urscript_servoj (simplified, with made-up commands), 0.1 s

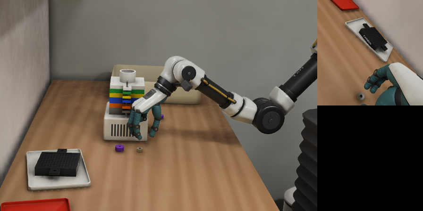R joints 41 1 87 8 -87 -9, 626 -212 59, 1 1 -100, 98 19 1, 28, tips 15 25 124, 24 68 125, 6 69 126, -10 41 61, -22 40 54. Torso joints 297. Base. Camera 948 1258 623, -23 -93 -30, -97 22 5
servoj([0.7095, 0.0101, 1.5247, 0.1320, -1.5132, -0.1600])
rq_move(181)
set_thumb([0.015, 0.025, 0.124])
set_index([0.024, 0.068, 0.125])
set_middle([0.006, 0.069, 0.126])
set_ring([-0.010, 0.041, 0.061])
set_little([-0.022, 0.040, 0.054])
set_torso([0.297])
set_base([0.000, 0.000, 0.0000])

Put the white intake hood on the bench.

servoj([0.6938, 0.0588, 1.7172, 0.2606, -1.6947, -0.1696])
rq_move(182)
set_middle([0.007, 0.068, 0.126])
set_ring([-0.010, 0.040, 0.064])
set_little([-0.022, 0.040, 0.057])
set_base([0.000, 0.000, 0.0002])
